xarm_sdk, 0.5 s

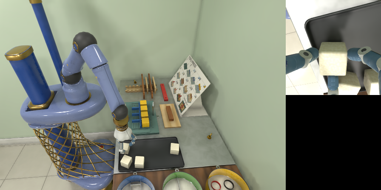R 350 -314 52, 0 0 -100, 72 -70 0, 47, tips 0 -33 146, 27 16 146, -26 15 146. Base. Camera 420 -879 817, 5 80 -60, 100 -8 -2
arm.set_servo_cartesian([349.6, -314.5, 52.3, -179.9, -0.1, 45.8])
arm.set_gripper_position(282)
arm.move_thumb(0.0, -32.8, 146.0)
arm.move_index(27.3, 15.9, 145.9)
arm.move_middle(-26.5, 14.9, 145.8)
base.move(0.0, 0.0, 0.0)

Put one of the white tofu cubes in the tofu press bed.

arm.set_servo_cartesian([350.9, -306.6, 157.5, -179.7, 0.1, 43.8])
arm.set_gripper_position(192)
arm.move_thumb(0.0, -30.0, 145.5)
arm.move_index(23.2, 13.3, 144.8)
arm.move_middle(-22.6, 12.7, 144.8)
base.move(0.2, 0.1, 0.0)
